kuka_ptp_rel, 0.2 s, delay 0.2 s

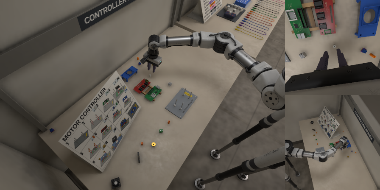R joints 33 90 -100 68 -87 81 -61, 875 -1 79, 0 -1 -100, 100 9 0, 28. Torso joints 681. Base. Camera 460 652 900, 33 -45 -83, -78 -62 2

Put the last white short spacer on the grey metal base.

PTP_REL {A1 -0.06, A2 -0.12, A3 -0.06, A4 -0.25, A5 0.00, A6 -0.10, A7 -0.04}
